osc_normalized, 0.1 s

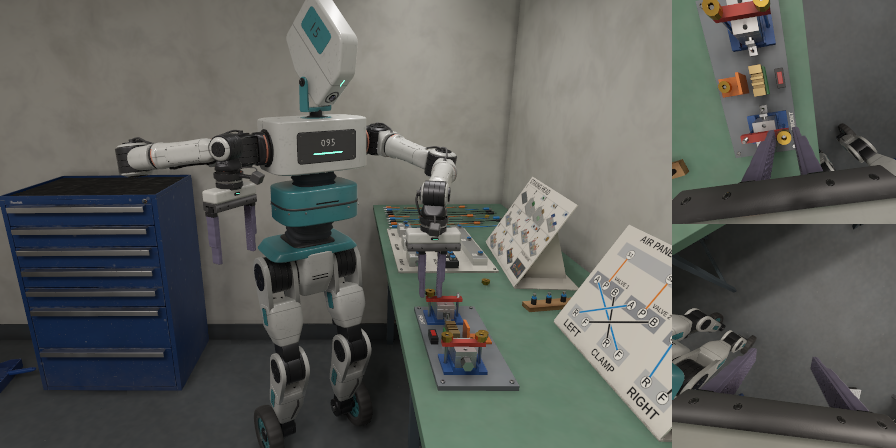R 345 -369 209, 0 0 -100, 44 -90 0, 100. L 573 66 90, 0 0 -100, -51 -86 0, 31. Base. Camera 1405 -656 602, -84 45 -29, 48 88 -2

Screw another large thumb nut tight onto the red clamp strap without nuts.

[0.000, 0.000, 0.000, 0.000, 0.000, 0.000, -0.57, 0.000, 0.000, 0.000, 0.000, 0.000, 0.181, 0.51, 0.000, 0.000, 0.000]
